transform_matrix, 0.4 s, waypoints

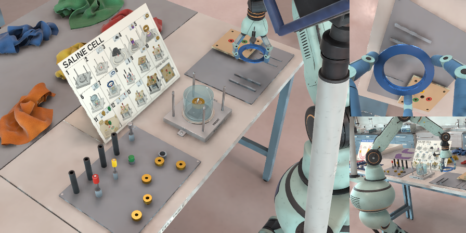R 392 -354 112, 0 -1 -100, 100 -8 0, 101, tips 0 -64 147, 45 27 146, -51 30 147. Base. Camera -181 870 1100, 43 -57 -70, -80 -60 -1
matrix: 0.077 0.997 -0.002 0.392 0.997 -0.077 -0.009 -0.354 -0.009 -0.002 -1.000 0.112; gripper: 0.101; thumb: 0.000 -0.064 0.147; index: 0.045 0.027 0.146; middle: -0.051 0.030 0.147
base: 0.000 0.000 0.000

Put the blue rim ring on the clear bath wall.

matrix: 0.076 0.997 0.004 0.409 0.997 -0.076 -0.004 -0.196 -0.004 0.004 -1.000 0.155; gripper: 0.087; thumb: 0.000 -0.053 0.147; index: 0.032 0.018 0.145; middle: -0.037 0.021 0.147
